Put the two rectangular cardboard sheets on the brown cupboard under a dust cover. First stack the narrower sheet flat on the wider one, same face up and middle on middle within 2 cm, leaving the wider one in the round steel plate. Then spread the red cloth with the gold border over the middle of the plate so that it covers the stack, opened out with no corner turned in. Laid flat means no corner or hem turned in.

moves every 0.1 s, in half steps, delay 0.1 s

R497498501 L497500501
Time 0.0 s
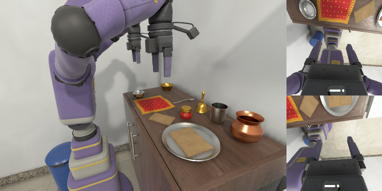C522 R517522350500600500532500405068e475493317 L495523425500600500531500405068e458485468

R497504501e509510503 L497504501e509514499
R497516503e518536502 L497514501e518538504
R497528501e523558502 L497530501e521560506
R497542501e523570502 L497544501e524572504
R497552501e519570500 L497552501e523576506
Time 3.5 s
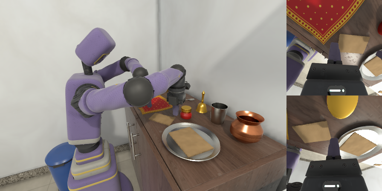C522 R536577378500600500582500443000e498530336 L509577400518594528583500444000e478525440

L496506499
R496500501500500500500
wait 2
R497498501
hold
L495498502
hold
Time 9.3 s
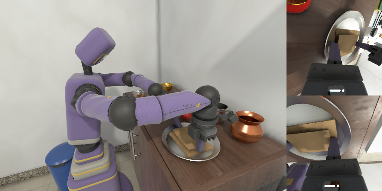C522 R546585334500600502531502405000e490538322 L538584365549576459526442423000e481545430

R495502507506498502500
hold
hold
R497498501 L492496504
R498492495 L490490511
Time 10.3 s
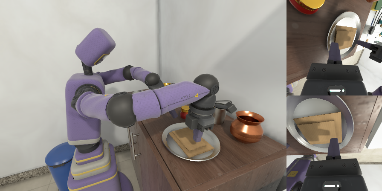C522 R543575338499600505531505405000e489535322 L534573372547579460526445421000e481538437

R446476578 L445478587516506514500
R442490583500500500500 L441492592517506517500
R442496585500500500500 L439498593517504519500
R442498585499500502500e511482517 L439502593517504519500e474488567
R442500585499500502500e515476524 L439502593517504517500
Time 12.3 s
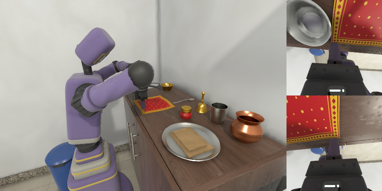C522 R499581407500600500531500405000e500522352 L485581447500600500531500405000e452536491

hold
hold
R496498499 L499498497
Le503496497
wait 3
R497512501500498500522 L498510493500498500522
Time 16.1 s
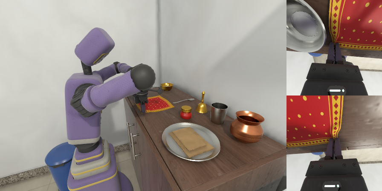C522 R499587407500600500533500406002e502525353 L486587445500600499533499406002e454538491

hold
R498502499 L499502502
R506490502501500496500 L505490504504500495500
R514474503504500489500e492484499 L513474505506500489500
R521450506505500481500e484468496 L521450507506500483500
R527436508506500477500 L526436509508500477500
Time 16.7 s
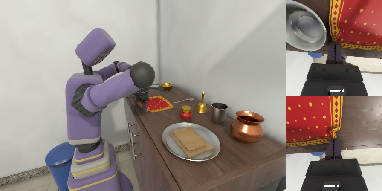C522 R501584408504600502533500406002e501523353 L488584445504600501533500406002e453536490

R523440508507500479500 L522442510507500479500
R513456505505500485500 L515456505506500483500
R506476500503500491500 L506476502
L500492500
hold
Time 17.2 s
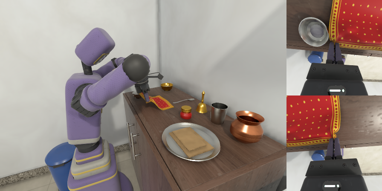C522 R506571410520598507533500406002e497517351 L493572447519598506533500406002e452531490

L498500499
hold
R499496497 L499496497501500498500
R506476494502500494500 L506476494500500494500
R517452489502500488500 L516450491500502487500e502474488
R525426484504500482500 L525426484503504480500
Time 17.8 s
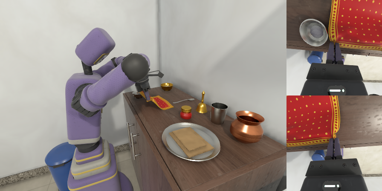C522 R507568409523597508533500406002e496516350 L494568447523597506533498405002e452530489

R531410479508500477500 L533410480502504475500
R536404477509500476500 L538404478501504473500
R539404474507500475500e475484476 L539404474499504472500
R545412463507500475500e483498470 L546410466500506470500
R552422451507502475500e493514466 L553422453498508470500
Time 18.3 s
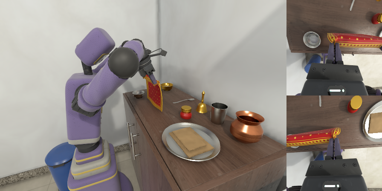C522 R516546404540591514533500406002e490511342 L503546441542591506528493404002e453519483

R561442437509502476500e494524457 L560440439496510471500
R564460428508502477500e490530452 L564458428496512471500
R565474419505502481500e490534452 L565476419495514473500
R564488417504502482500e491538454 L565488419494516476500
R563498419504502484500 L565496419491516478500
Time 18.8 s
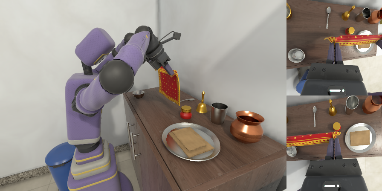C522 R535531384559578521533501406002e486518329 L522531421565576497514484402002e462513470

R561500418504502484500 L563502419490516480500
R561500418504502484500 L561502418490516480500e536516441
R561500418504502484500 L561502418490514480500
R561502418504502484500 L561500420490514480500
R561502420504502484500 L563502421490516481500
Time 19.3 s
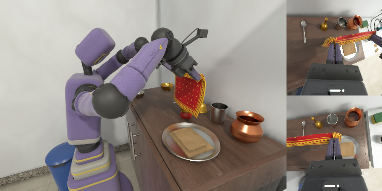C522 R553532361569568524532500405002e483528319 L540532398576563481497475403002e472516453

R561502420504502484500 L563504421488514481500
R560504422503502486500 L560508422487512483500
R550518433504502489500e502506501 L549520435488510485500
R535534451503502491500e503514497 L532536452491508488500
R509552474499500496500e493522489 L508556473495504496500
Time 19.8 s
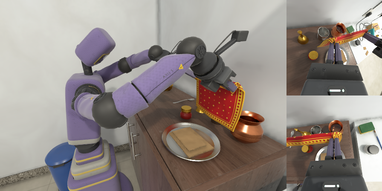C522 R569536340577559526531501405002e483533317 L556535378581549467482467407002e477526432

R488570487496500505500e489530483 L485572488498500506500
R462572488493500519500e485528484 L459576490498498518500
R442568483492500529500 L439570486495496530500
R434560483490500533500 L431564484496494535500e501506503
R434556483489500536500 L432558482495494537500e499504496
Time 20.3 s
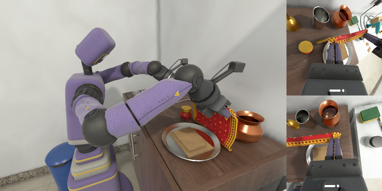C522 R563552335570568523531500405002e478541312 L551552373575557466487462408002e480532433

R438550484489500536500 L436552483495496538500e504514489
R442546485489500536500 L440548485495496538500
R444542484489500536500 L442544483495496537500
R446538485487500536500 L446540485495498537500
R447534487487500536500 L447534487493498536500
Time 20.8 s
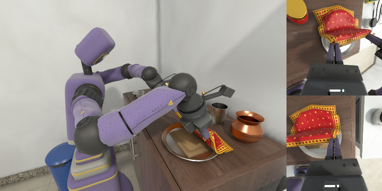C522 R547566330544588515531500405002e474544310 L535566368554577466505457410002e480534432

R449532488489500536500 L449532488493498536500
R452530487489500536500 L450530486492498535500
R452524487488500534500 L452526487490498535500
R457516489490500528500 L457518489492500529500
R465510492492500523500 L465510492494500521500
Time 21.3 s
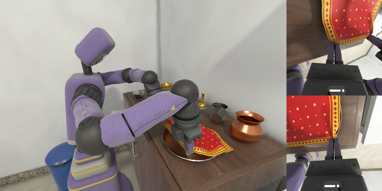C522 R533576325511599504531500405002e475544310 L521576363523588460523455414002e481540431

R472504494494500517500 L472506496495500515500
R480502497496500511500 L477504498497500509500
R487500500 L487500500498500506500
hold
hold
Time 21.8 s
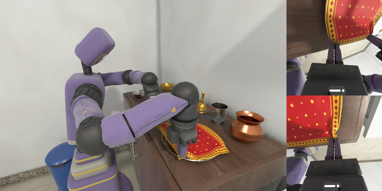C522 R528577324500600500531500405002e475544310 L516577362514589457528455415002e481542431

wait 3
L494498506
R495496502
hold
R497498501
hold
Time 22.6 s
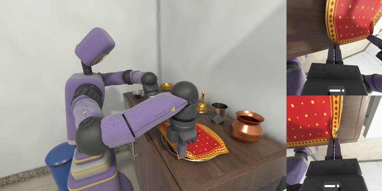C522 R528577324500600500531500405002e475544310 L515577362514589457528455415002e481543432

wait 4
Re508504503
Le499496496
Re506500502
Re506498502 L495498502
hold
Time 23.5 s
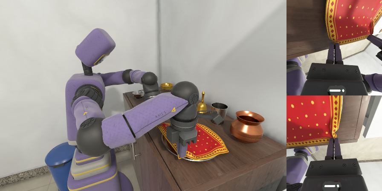C522 R528577324500600500531500405002e475545310 L515577362514589457528455415002e481542432

Re506498502
R497498501500500500538e506498502 L497498503500500500538
Re511518506 Le501502492
R496496501 L495496502
R494498500
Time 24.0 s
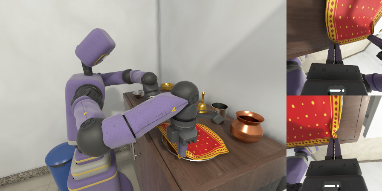C522 R528577324500600500531500405006e476546310 L515577362514589457528455415006e481542432

R494496500501500498500 L493494502
R494490500501500496500 L491490501
R492482499502500494500 L489482502
R486462497503500491500 L479464505
R482446498505500485500 L470448506
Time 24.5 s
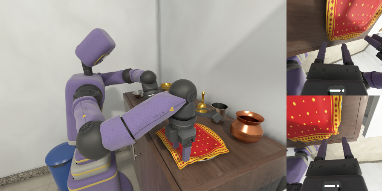C522 R527576324502600501531500405040e474547310 L514576362514589457528455415040e481540432

R482444498504500484500 L468446506
R484454496503500486500 L473454503
R490472498503500492500 L484474503
hold
hold
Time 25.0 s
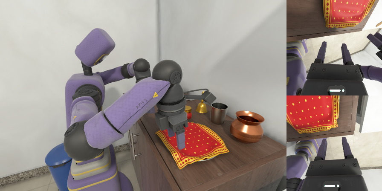C522 R523563322514599504531500405040e470545308 L508563363514589457528455415040e480534434

hold
L496498501
hold
hold
hold
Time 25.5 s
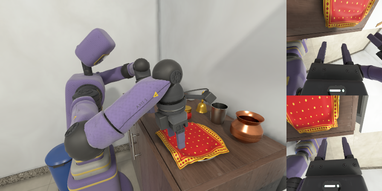C522 R524563323514599505531500405040e470545308 L508563363514589457528455415040e480534434

hold
hold
hold
hold
hold
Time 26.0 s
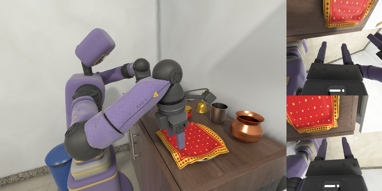C522 R524563323514599504531500405040e470545308 L508563363514589457528455415040e480534434

hold
hold
hold
hold
hold
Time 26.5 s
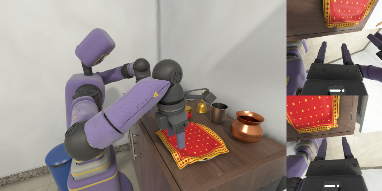C522 R524563323514599504531500405040e470545308 L508563363514589457528455415040e480534434

done
